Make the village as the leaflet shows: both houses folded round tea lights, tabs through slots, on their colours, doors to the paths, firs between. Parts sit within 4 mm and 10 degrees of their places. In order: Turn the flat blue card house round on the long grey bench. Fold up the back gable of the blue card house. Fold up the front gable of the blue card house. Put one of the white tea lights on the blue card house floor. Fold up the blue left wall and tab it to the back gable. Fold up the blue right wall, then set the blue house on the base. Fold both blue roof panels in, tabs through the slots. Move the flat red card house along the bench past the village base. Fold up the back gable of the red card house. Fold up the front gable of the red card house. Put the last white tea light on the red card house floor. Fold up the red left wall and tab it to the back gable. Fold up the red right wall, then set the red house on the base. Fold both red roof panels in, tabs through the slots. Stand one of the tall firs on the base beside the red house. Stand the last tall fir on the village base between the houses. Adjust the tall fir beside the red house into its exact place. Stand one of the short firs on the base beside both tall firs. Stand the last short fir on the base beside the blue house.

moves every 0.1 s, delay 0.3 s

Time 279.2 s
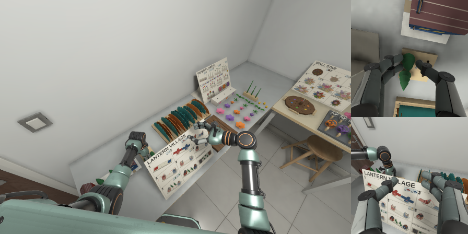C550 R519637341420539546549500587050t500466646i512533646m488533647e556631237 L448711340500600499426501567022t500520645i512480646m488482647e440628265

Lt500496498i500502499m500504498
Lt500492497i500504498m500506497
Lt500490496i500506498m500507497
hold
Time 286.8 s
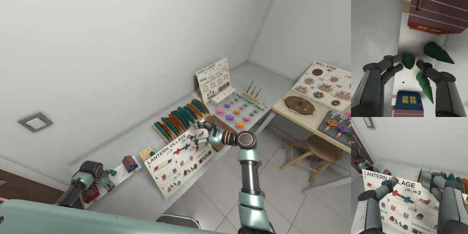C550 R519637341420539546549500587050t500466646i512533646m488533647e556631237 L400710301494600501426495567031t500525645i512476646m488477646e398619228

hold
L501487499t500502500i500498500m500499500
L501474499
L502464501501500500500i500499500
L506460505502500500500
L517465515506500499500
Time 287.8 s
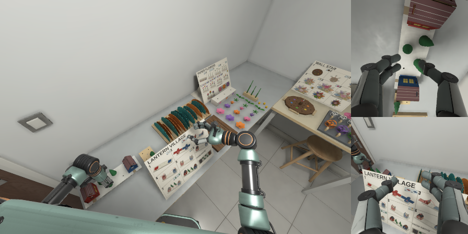C550 R520637341420539546549500587050t500466646i512533646m488533647e557631238 L405693305495600507426491566037t500528645i512474646m488474647e391614227

L538496531
L540504532499500499500
L540510531496500499500
L541512530494500499500
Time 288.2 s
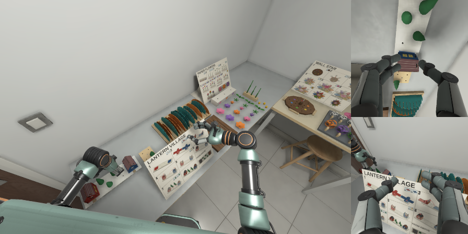C550 R519637341420539546549500587050t500466646i512533646m488533647e556631238 L420686319497598519425485565037t500528645i512474646m488474647e407624232

L541513530493500499500
L540512529493501499500
L539512529494501499500
L540512529494500499500
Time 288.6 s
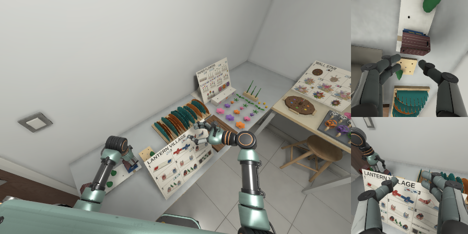C550 R519637341420539546549500587050t500466646i512533646m488533647e556631237 L437690332498599512425490566037t500528645i512474646m488474647e430631248

L538511527494500499500
L524506517
hold
hold
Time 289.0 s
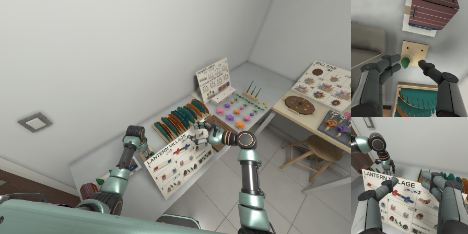C550 R519637341420539546549500587050t500466646i512533646m488533647e556631237 L453696345500600502426498567037t500528645i512474646m488474647e445627267

L498499498
L499499499500500500500
hold
L500501500
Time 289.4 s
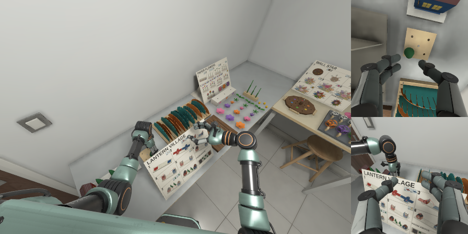C550 R519637341420539546549500587050t500466646i512533646m488533647e556631237 L457697347500600501426500567037t500528645i512474646m488474647e446626269

L500510500
L500519501
L500523500
L499524499500500500500
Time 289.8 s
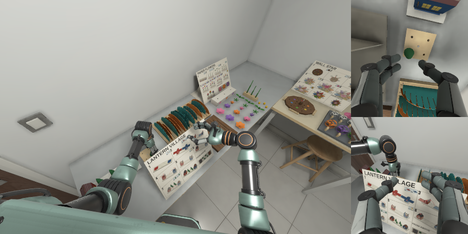C550 R519637341420539546549500587050t500466646i512533646m488533647e556631237 L457698348500600500426500567037t500528645i512474646m488474647e446626270

L500519499
L500513499
hold
L500501499
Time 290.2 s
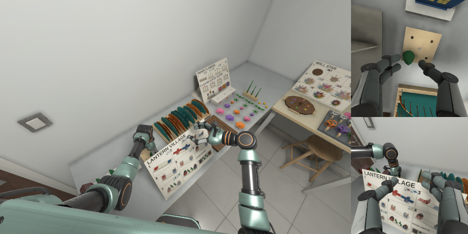C550 R519637341420539546549500587050t500466646i512533646m488533647e556631237 L457708348500600500426500567037t500528645i512474646m488474647e446624274

hold
Lt500496500i500504500m500505500
Lt500495500i500505500m500506500
Lt500495500
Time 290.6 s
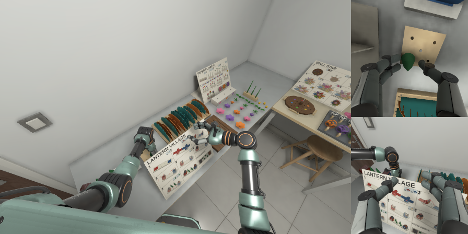C550 R519637341420539546549500587050t500466646i512533646m488533647e556631237 L457711348500600500426500567037t500528645i512474646m488474647e446624274

Lt500495500i500505500m500506500
Lt500495500i500505500m500506500
Lt500495500m500506500
Lt500495500i500505500m500506500
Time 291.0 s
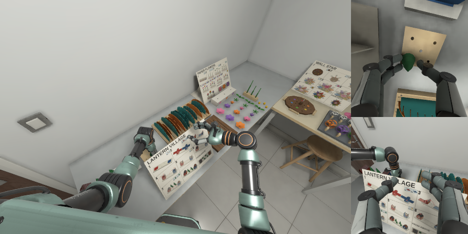C550 R519637341420539546549500587050t500466646i512533646m488533647e556631237 L457711348500600500426500567027t500523645i512478646m488479647e446624274

Lt500499500i500501500m500502500
Lt500496498i500502499m500504498
Lt500492497i500504498m500506497
Lt500490496i500506498m500507497
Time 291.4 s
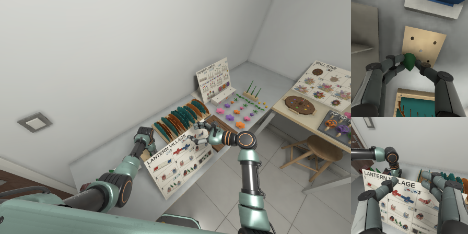C550 R519637341420539546549500587050t500466646i512533646m488533647e556631237 L457711348500600500426500567020t500519646i512482647m488484648e446624274

Lt500491497
hold
hold
L500492499
